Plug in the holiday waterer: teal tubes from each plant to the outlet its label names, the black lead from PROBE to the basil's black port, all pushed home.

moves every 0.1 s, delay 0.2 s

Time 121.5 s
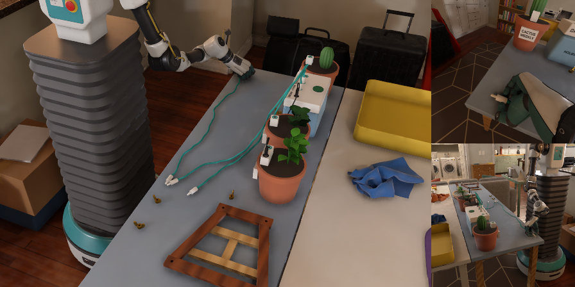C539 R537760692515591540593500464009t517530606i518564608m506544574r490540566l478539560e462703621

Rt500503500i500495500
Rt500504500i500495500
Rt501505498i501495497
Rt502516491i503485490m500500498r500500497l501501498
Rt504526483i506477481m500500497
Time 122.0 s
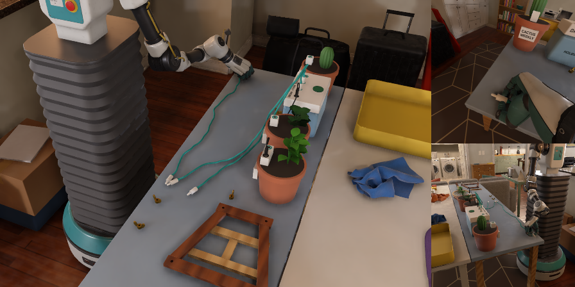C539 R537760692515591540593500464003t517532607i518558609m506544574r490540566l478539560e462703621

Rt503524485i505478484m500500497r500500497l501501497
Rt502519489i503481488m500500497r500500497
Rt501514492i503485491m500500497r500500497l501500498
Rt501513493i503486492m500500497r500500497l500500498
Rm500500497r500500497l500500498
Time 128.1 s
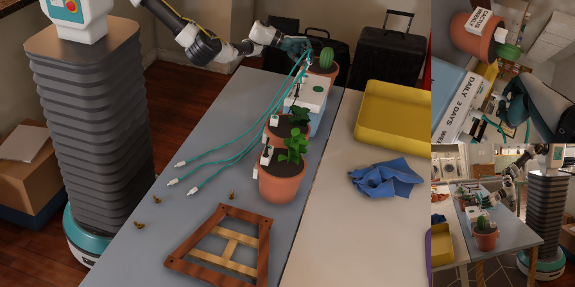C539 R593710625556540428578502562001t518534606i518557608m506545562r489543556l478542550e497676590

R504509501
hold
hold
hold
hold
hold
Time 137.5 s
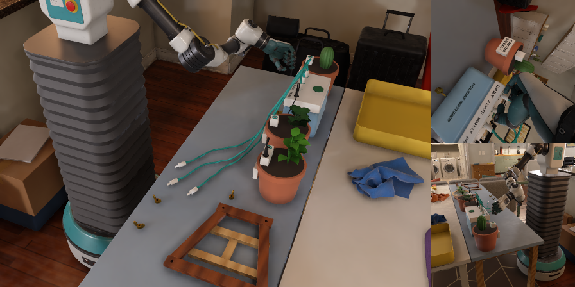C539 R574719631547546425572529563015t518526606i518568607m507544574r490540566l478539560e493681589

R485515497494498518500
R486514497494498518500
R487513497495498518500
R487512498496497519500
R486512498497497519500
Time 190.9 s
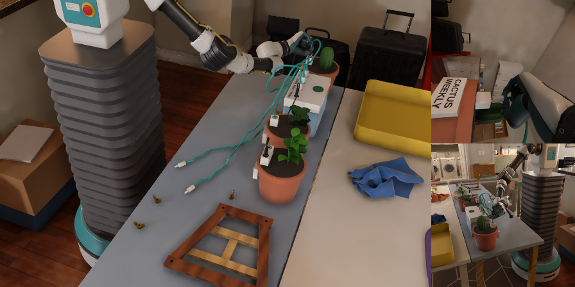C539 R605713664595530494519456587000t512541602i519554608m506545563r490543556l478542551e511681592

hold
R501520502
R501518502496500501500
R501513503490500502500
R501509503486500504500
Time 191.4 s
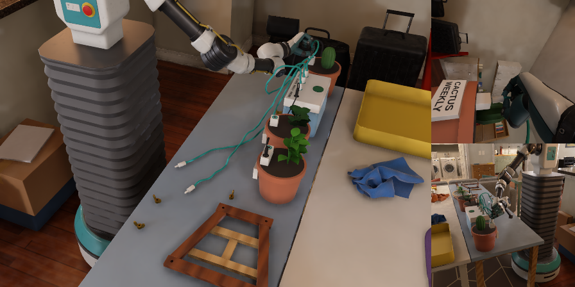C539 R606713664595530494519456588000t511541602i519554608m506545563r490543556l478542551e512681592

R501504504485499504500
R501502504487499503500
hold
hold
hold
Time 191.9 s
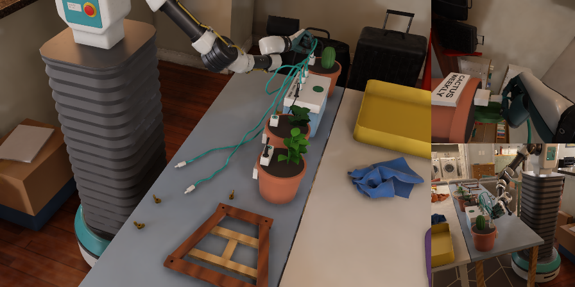C539 R606712664593534488521476595000t514540603i519554609m506545563r490543556l478542551e511681590

hold
hold
R504503503t506515492i504481485
R505502502500500500500t505511495i503486489m500500502r500500501l500499501
Rt504499501i501500495m500499506r500500504l501497503
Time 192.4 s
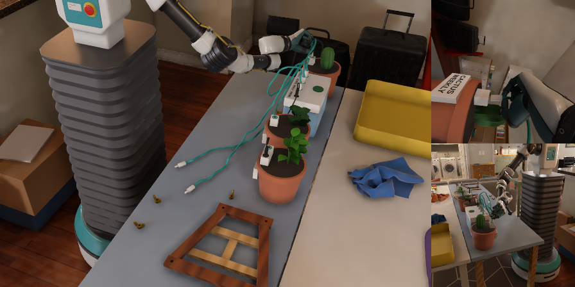C539 R605712664593534488521476595000t514540603i519553609m506545563r490543556l478542551e511681590

Rt503489503i499512498m500501508r500499506l501498507
Rt503487504i498514499m500499509r500498508l501498507
Rt504489502i498513501m500500507
Rt504492501i499505501
Rt504495500l500500501
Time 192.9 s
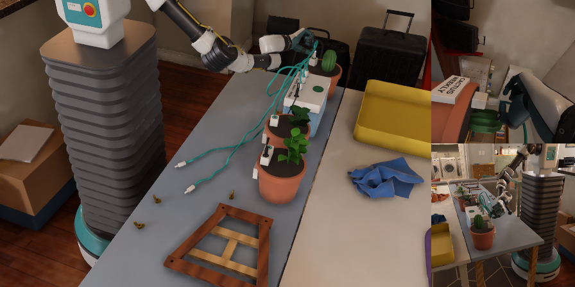C539 R605711664593534488521476595013t515527607i517567608m506543573r490541565l479539558e511681590

Ri500499500r500500501
R505506500t502501500
Rt500503500
Rt499504499
Rt499504499
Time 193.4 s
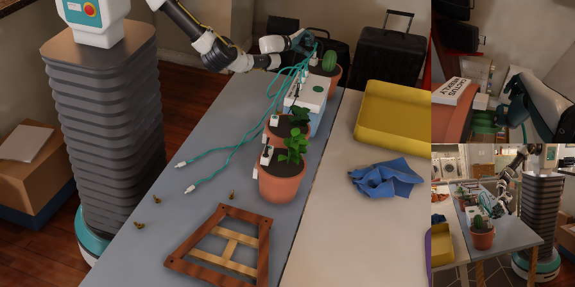C539 R605712664593534487521476595017t519523607i517568608m506544575r490541566l478539559e511681590

Rt499503499
hold
Rt499499500i500495500
R504502501
R503501501498500500500t500498501i501495500
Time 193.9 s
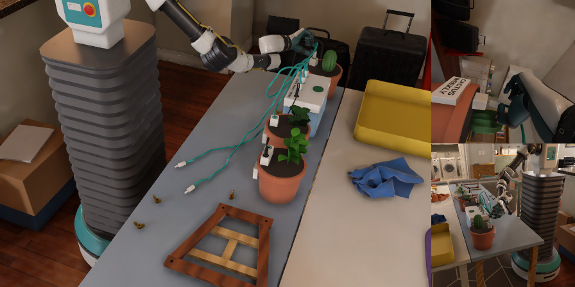C539 R605712664593534487521476595013t517527606i517567608m506544575r490541566l478539559e511681590

R503502500494500501500i501495500
R504503499491500501500t500499500i501495500
R504503499490500501500i500495500
R503503499489500502500i500495500
R503503499489500502500i500495500
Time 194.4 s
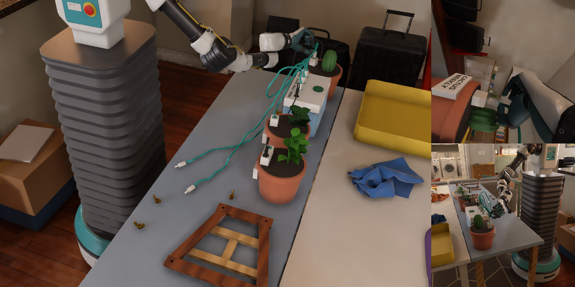C539 R605711663593534484522487597011t517525606i518559608m506544575r490541566l478539559e510682590

R503503499490500502500i501495500
R504503499494500501500t500501500i500499499
Rt501510497i502492495m500500498r500500499l501501499
Rt500505500i500497500m500499500r500499500l501500500
Rt501504501
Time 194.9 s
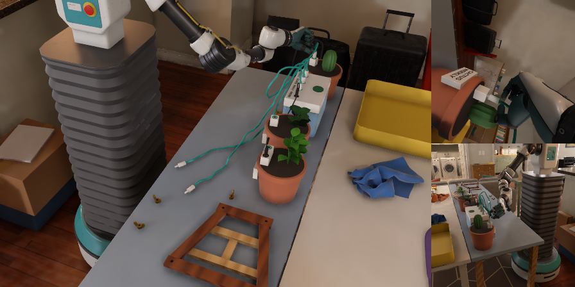C539 R605711662592535480521500598006t517527606i519553607m506544574r490541566l478539559e510682590

Rt500503501m500500501r500500501
Rt500504500
R508503502t500505500
R512503502t500505500
R511503502t500505500
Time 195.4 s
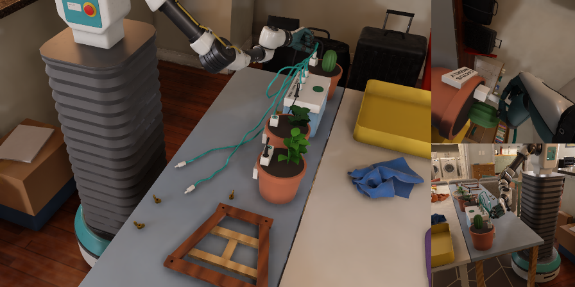C539 R605711662592534480521500598000t517535606i519551608m506543574r490540566l479539559e510682591

Rt500505500i501497498
Rt500505500i500499499
Rt500505500
Rt500505500
R505503500501500499500t500506499i500499500
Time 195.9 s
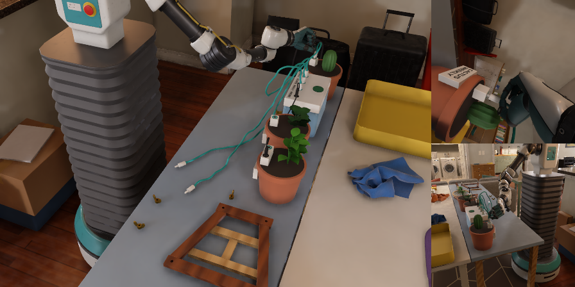C539 R607711662592534480521500598000t517540607i519551608m506544575r490540566l479539559e510682592

R506503497505500498500i500499500
R507504496508500498500t500506499
R507505498508500498500t502509494i502491494m500500499r500500499
R507506500507501498500t504519486i505481485m500500497r500500497l500500498
R507508500506500499500t506527476i507473475l501500497
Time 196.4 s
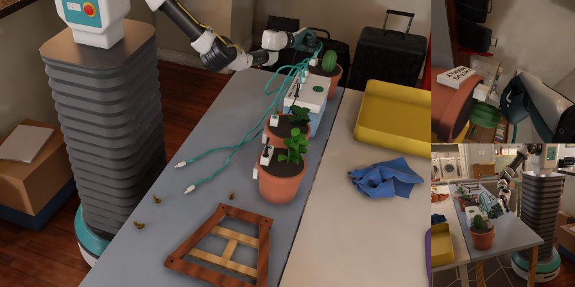C539 R607711661593534483521491597000t517543607i519554609m506544574r490540566l479539559e511681590

R506509500504500499500t506527476i507473475m500500497r500500497
Rm500500497r500500497l501501497
Rm500500497r500500497
Rm500500497r500500497l500500498
Rm500500497r500500497l500500498
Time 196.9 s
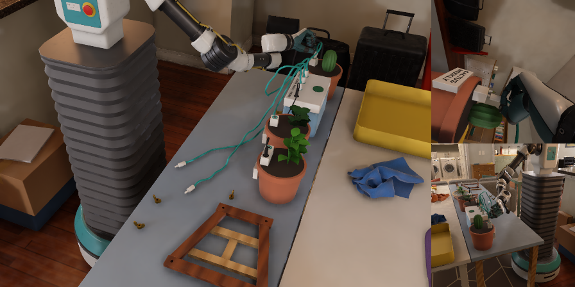C539 R607711661593533485521485597000t517544606i519553608m507544570r490540562l479539556e512680590

Rm500500497l500500498
R504509500501500500500m500500497r500501497l500501498
R502509500m500500497
R501509501501500500500m500500497l500501499
R500509501m500501498r500501499l500501499
hold
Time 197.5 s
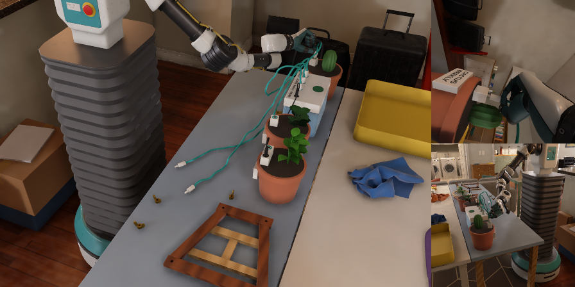C539 R607711661593533485521484596000t517544606i519553608m507544564r490541557l479540552e511680589

R502508500r500501499l500501499
Rr499501499
hold
Rr500501499
hold
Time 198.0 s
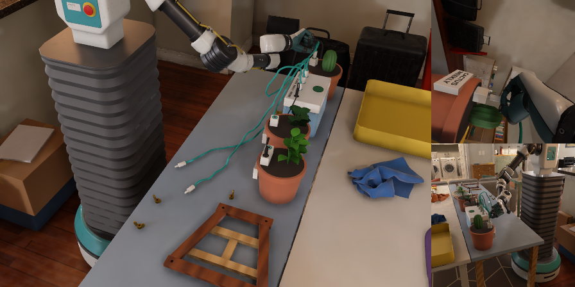C539 R606711661593533485521483596000t517545606i519553608m507545563r490542556l478542551e511680588

Rr500501500
hold
R505511500502500500500
R505513500503500500500
R505513499
R505513499
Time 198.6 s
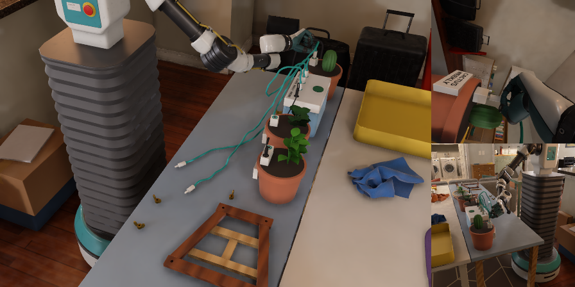C539 R606711662593533486521481596000t517545606i519553608m507545563r490543556l478542551e511680589

hold
hold
R506516499501500500500
R506518499502500500500
R506518498
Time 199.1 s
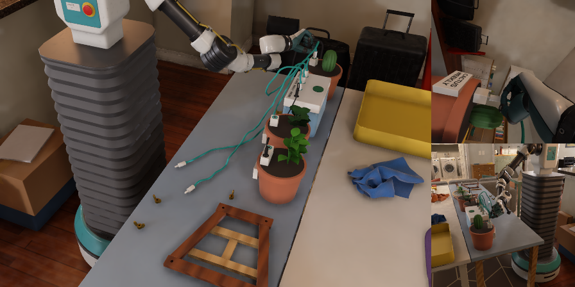C539 R606711661594533486521479596000t517545606i519553608m507545563r490543556l478542551e512680589

hold
hold
hold
R505520498500500501500
R505522497
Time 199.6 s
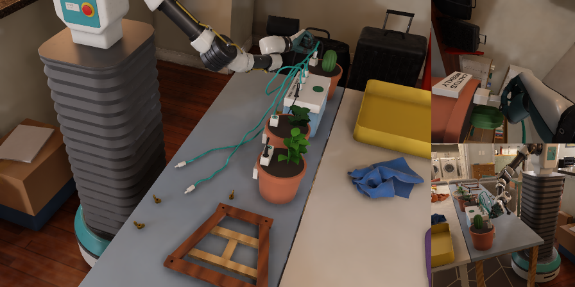C539 R606712661594533487521478595000t517546606i519554608m507545563r490543556l478542551e512680589

R505522497500500501500
hold
hold
R506523496500500501500
R506524495
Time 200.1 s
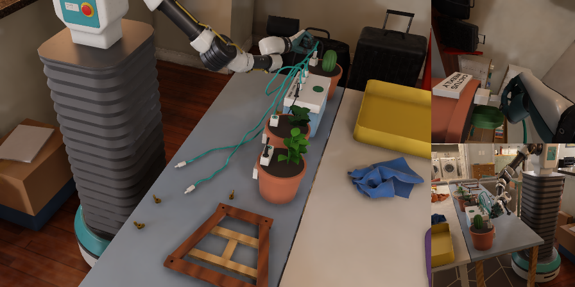C539 R606712661594532487521476595000t517547606i519555608m507545563r490543556l478542551e512680589

hold
Ri507471476
hold
hold
R506516499
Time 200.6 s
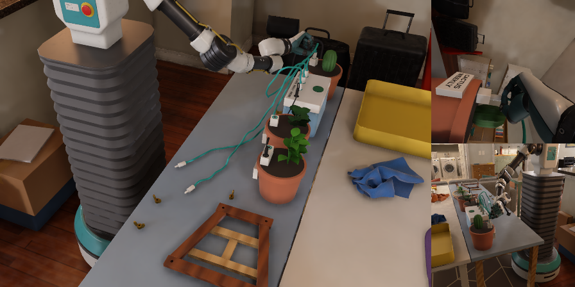C539 R606713661594532488521475595000t517547605i519556607m507545563r490543556l478542551e512680589

R505512500
R505507500
R504504501
R504503501
hold
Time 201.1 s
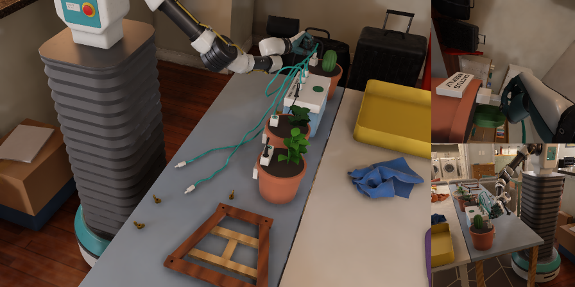C539 R606713661593534487521476595000t517547605i519555607m507545563r490543556l478542551e512680588

hold
hold
Ri507471477
Rt505517485i505477484m500500502r500499502l500499501
Rt502500495i502493494m500499507r500496504l500499503
Rt501486500i499507499m500500508r500498508l501497506
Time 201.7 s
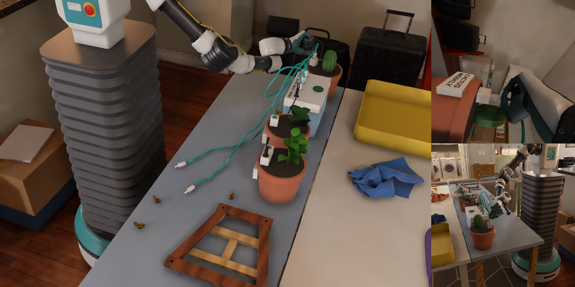C539 R606713660593534487521477595000t517547606i519555608m507545563r490543556l478542551e511680587

R505504501t500485501i498510500r500499505l501499505
Ri498510502m499500505r500500503
Rr500500502l500500502
Rr500500502
Rr500500502l500500502
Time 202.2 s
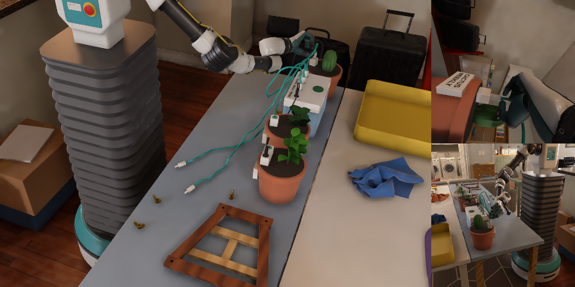C539 R606713660593533487521477595008t517531606i518563607m506544573r490540563l478540557e511680587

R505504502r500500502
hold
hold
R503504501
R501503502
R499502502
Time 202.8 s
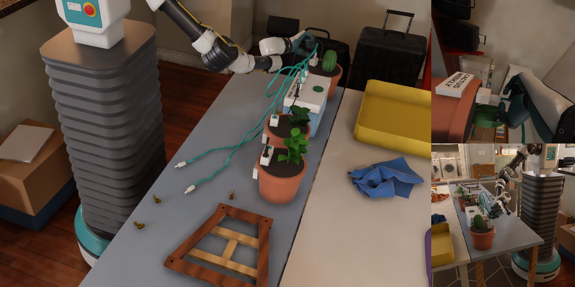C539 R606713661593533487521477595009t517530606i518564608m506544574r490540566l478540559e511680588

R495499503
R490497504
R488495504
R489494504
R493495503
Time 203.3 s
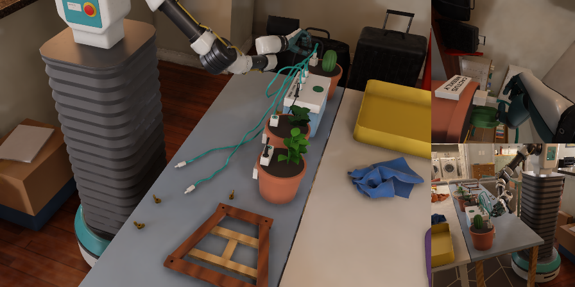C539 R600710662593533487521476595009t517530606i518564608m506544574r490540566l478540559e510680584

R496497503
R500500502
R502501502
hold
hold
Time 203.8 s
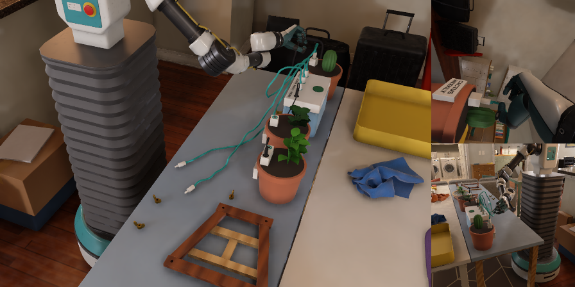C539 R597707662593533487521476595009t517530606i518564608m506544574r490540566l478540559e509680582

hold
R491505501499498501500t500496500i499504500
R478507501497497504500
R467511498495497508500
R463513495492498510500
R465516492490498512500
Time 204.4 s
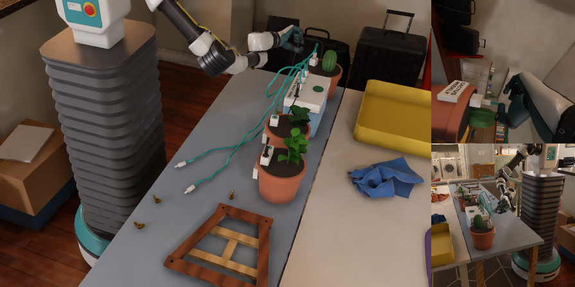C539 R590708662592537489519480596014t517527606i517568608m506544574r490540566l478540559e508679577

R469518492489499513500
R474520492488499514500
R477521492488498514500
R479521492487497514500
R479520493487496513500
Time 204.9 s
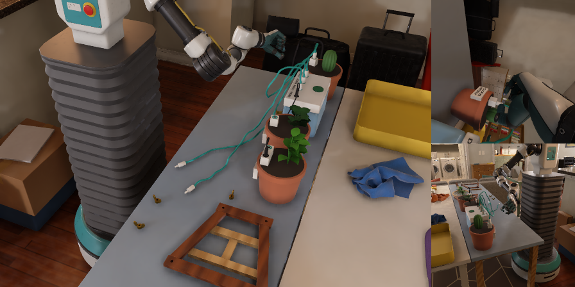C539 R573716658584552485519499598015t517526606i517568608m506544574r490540566l478540559e505678570

R480519494488496513500
R481519494488495513500
R481518495488494513500
R480517496489494513500
R480515496489493513500
